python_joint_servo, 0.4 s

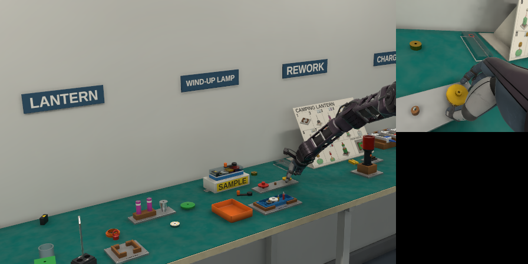R joints 11 74 -57 48 -142 25 -45, 296 -715 26, 41 -11 -91, -26 -97 0, 31, tips 13 10 104, 13 69 105, 5 36 62, -8 34 55, -18 33 50. Torso joints 753. Base. Camera 710 1189 737, -2 -97 -25, -100 3 -3
arm.servo_j([0.196, 1.283, -0.993, 0.842, -2.476, 0.442, -0.778])
arm.gripper.move(0.031)
arm.move_thumb(0.013, 0.010, 0.104)
arm.move_index(0.013, 0.069, 0.105)
arm.move_middle(0.005, 0.036, 0.062)
arm.move_ring(-0.008, 0.034, 0.055)
arm.move_little(-0.018, 0.033, 0.050)
torso.move(0.753)
base.move(0.000, 0.000, 0.000)

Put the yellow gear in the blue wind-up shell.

arm.gripper.move(0.019)
arm.move_thumb(0.013, 0.019, 0.104)
arm.move_index(0.013, 0.059, 0.105)
arm.move_little(-0.017, 0.033, 0.050)
